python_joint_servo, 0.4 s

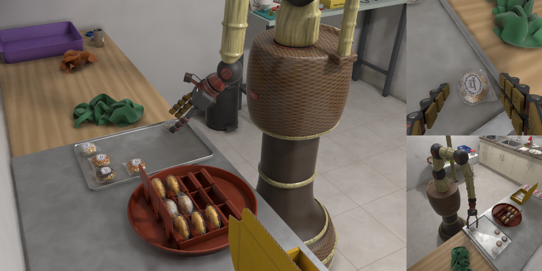R joints -22 14 65 94 67 -40 157, 531 24 41, 53 -42 -73, -47 -87 16, 80. Torso joints 342. Base. Camera 980 1226 778, -36 -77 -53, -90 43 -1
arm.servo_j([-0.378, 0.248, 1.133, 1.635, 1.170, -0.692, 2.744])
arm.gripper.move(0.080)
torso.move(0.342)
base.move(0.000, 0.000, 0.000)

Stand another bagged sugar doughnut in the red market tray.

arm.servo_j([-0.376, 0.270, 1.164, 1.599, 1.130, -0.706, 2.781])
